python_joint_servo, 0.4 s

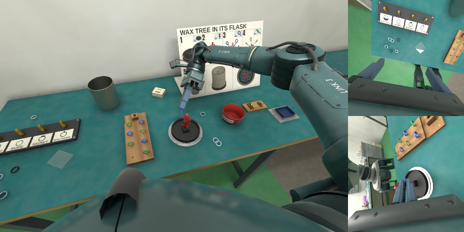R joints 86 29 -104 55 -37 98 -56, 477 -149 101, -59 51 -62, 73 1 -69, 6. L joints -17 118 30 105 118 -92 27, 388 378 289, 0 0 -100, 0 -100 0, 110. Torso joints 408. Base. Head -15 48. Camera 106 -20 484, 64 -17 -75, -25 -97 0
right.servo_j([1.493, 0.504, -1.813, 0.953, -0.651, 1.712, -0.974])
right.gripper.move(0.006)
left.servo_j([-0.305, 2.058, 0.523, 1.830, 2.063, -1.611, 0.471])
left.gripper.move(0.110)
torso.move(0.408)
base.move(0.000, 0.000, 0.000)
head.move(-0.257, 0.844)

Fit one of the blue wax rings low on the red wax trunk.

right.servo_j([1.452, 0.482, -1.823, 0.886, -0.659, 1.746, -1.004])
left.servo_j([-0.306, 2.058, 0.523, 1.829, 2.064, -1.611, 0.471])
